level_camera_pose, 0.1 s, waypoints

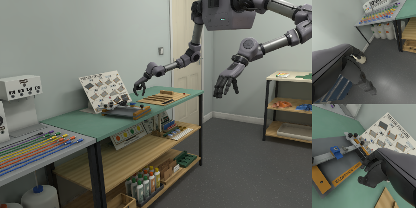R -139 420 1879, -1 100 0, -100 -1 8, 24, tips 15 28 124, 22 67 125, 5 67 125, -11 40 66, -27 38 59. L 309 263 1123, 0 100 0, 91 0 42, 96, tips 15 12 123, 26 -105 124, 5 -106 125, -16 -106 122, -40 -102 103. Base. Camera 541, -1 26 97, 100 4 0
R465605720499600500400499508024t500500500i500500500m500500500r500500500l500500500 L577566531500600500591500542096t500500500i500500500m500500500r500500500l500500500 B500500500

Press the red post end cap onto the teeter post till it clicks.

R465605719499600500400499510025i500501500 B499500500
